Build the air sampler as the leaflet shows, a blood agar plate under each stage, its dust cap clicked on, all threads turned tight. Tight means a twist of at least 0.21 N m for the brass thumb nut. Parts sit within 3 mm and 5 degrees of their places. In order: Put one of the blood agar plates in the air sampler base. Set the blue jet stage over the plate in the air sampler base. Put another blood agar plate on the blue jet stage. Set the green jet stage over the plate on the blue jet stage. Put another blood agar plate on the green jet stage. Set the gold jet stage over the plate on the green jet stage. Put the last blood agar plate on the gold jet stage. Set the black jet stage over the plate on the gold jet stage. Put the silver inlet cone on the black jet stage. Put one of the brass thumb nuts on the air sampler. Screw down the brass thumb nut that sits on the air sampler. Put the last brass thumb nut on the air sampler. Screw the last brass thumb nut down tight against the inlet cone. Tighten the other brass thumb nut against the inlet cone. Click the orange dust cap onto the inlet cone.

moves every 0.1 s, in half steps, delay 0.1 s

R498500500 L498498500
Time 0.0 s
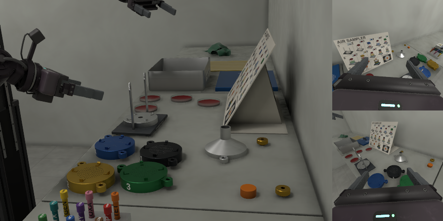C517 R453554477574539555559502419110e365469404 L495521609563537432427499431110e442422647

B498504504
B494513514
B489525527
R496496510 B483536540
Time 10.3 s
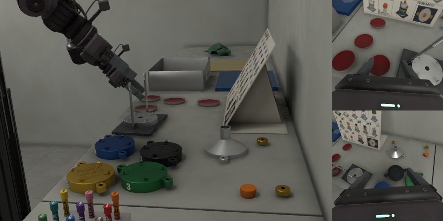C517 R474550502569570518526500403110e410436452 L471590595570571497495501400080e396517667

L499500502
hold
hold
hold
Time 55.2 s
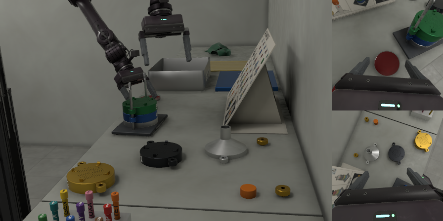C517 R499549525513590459405499468110e466439504 L474599606547574452429500430103e405500688

R509482467488440493500e481490451
R504484467490440492500e471516422
R498488467491440490500e457528401
R492490467491438490500e438532390
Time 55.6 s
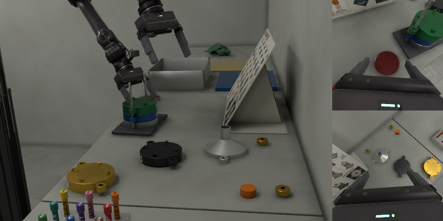C517 R502545518537585463430500429110e461437493 L474598606547574452429500430103e405501688

R485494468494442489500e421536385
R479496470496446488500e396530383
R474498474496452490500e388520402
R471500480497458490500e392514420
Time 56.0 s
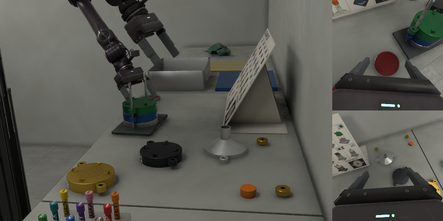C517 R497544511558580481469500405110e437444463 L474598606547574452429500430103e405500688

R469504486498462493500e386522435
R467506487499462491500e368540443
R458508486499462491500
R451510483499462491500
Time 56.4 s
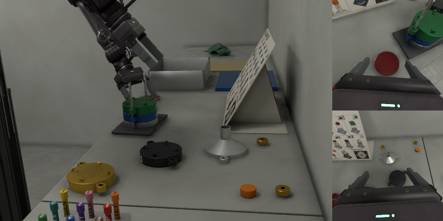C517 R490546507565576498496500400110e409452450 L474599606547574452429500430103e405501688

R447510481501464492500e380522489
R443514482502466490500e406500499
R445514487501470492500e435486502
R459512490500480496500e462486502
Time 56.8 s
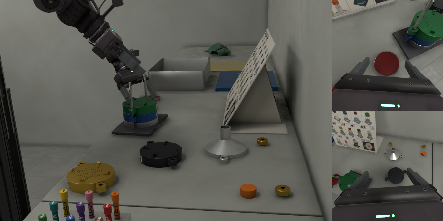C517 R478549503568572515521501402110e386453450 L474598606547574452429500430103e405501688

R475506497499488497500e485488500
R487502499e496494500
R496500500 L497500501
hold
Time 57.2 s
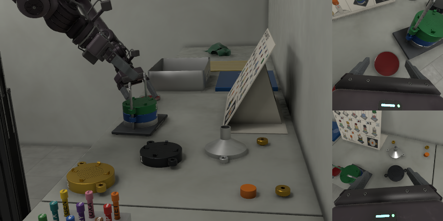C517 R475550502568571518526500403110e384452450 L474598606547574452429500430103e405501688

hold
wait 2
R498498506
hold
hold
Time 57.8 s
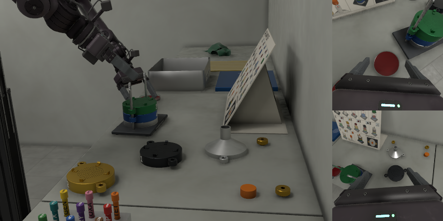C517 R475550503568571518526500403110e384452450 L474599606547574452429500430103e405501688

L505512498
L511526494502500501500
L510528491
L505522493
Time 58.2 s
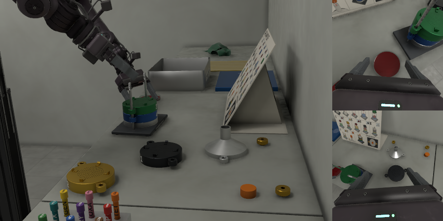C517 R475550503568571518526500403110e384452450 L476602605547575453429500430103e407503684

L501512498
hold
hold
L497498503500500500497
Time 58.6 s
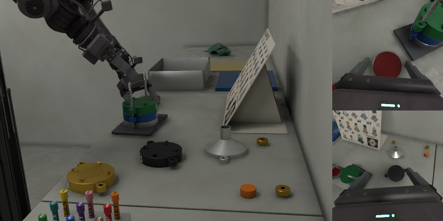C517 R475550503568571518526500403110e384452450 L476605604547575453429500430103e407504683

L499500502
L499500502
hold
L497498501498500499497
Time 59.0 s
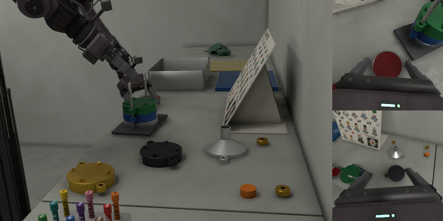C517 R475550503568571518526500403110e384452450 L476605604547575453429500430100e407504683

hold
L499500502500500500497
L499500502
L499498502500500500497
